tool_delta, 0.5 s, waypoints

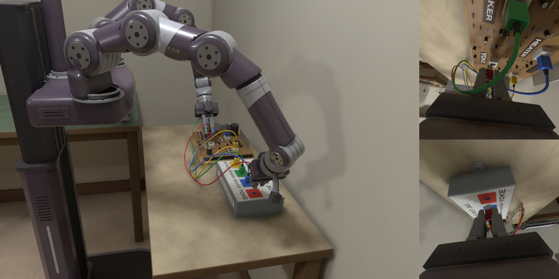R 160 493 786, -14 78 62, -97 1 -23, 17. L 17 519 1198, 15 78 -61, 97 -1 22, 17. Base. Camera 605, 2 42 91, 100 -4 0

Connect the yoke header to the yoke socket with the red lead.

R500500500500500500483 L492507505500500500483 B500500500
